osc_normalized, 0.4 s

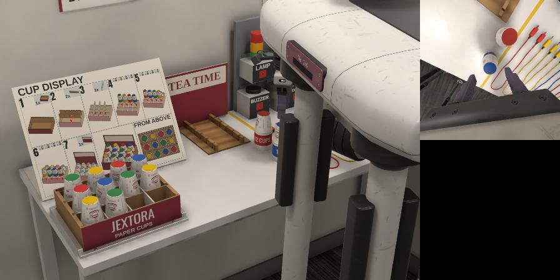R 680 -27 158, 1 1 -100, 88 -47 0, 64. Base. Camera -751 534 869, 86 -21 -47, -25 -97 -1

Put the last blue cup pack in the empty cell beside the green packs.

[0.005, -0.004, -0.270, 0.000, 0.000, 0.000, -0.16, 0.000, 0.000, 0.000]
